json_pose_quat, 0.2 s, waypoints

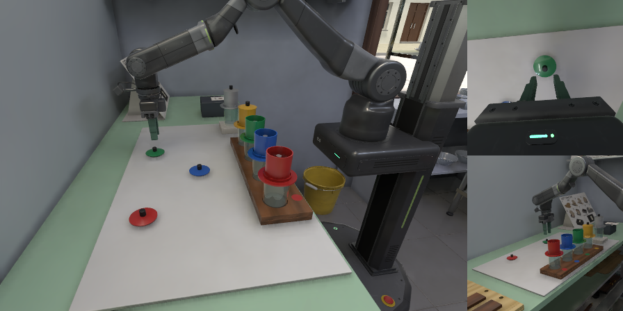R 744 -94 83, -1 0 -100, 1 -100 0, 34. Base. Camera 620 716 409, -15 -87 -46, -99 16 1
{"arm": {"position": [0.744, -0.094, 0.083], "rotation": [0.001, 1.000, 0.003, -0.003], "gripper": 0.034}, "base": [0.000, 0.000, 0.000]}

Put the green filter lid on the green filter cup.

{"arm": {"position": [0.750, -0.095, 0.076], "rotation": [0.001, 1.000, 0.003, -0.001]}}
